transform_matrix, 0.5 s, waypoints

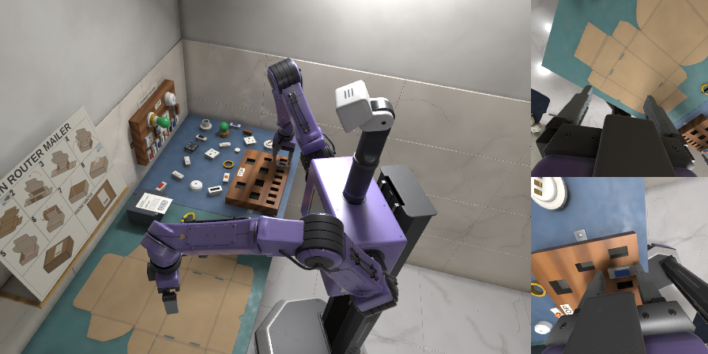R 100 -547 72, 0 -1 -100, -91 41 0, 56. L 554 140 273, 0 0 -100, 0 -100 0, 94. Base. Camera 473 655 1162, -18 -70 -69, -98 18 7
right matrix: -0.407 -0.913 0.000 0.100 -0.913 0.407 -0.005 -0.547 0.005 -0.002 -1.000 0.072; gripper: 0.056
left matrix: 1.000 0.000 0.000 0.554 0.000 -1.000 0.000 0.140 0.000 0.000 -1.000 0.273; gripper: 0.094
base: 0.000 0.000 0.000

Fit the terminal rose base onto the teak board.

right matrix: -0.407 -0.913 0.000 0.119 -0.913 0.407 -0.004 -0.719 0.004 -0.001 -1.000 0.066; gripper: 0.080
left matrix: 1.000 0.001 -0.001 0.554 0.001 -1.000 0.000 0.140 -0.001 0.000 -1.000 0.273
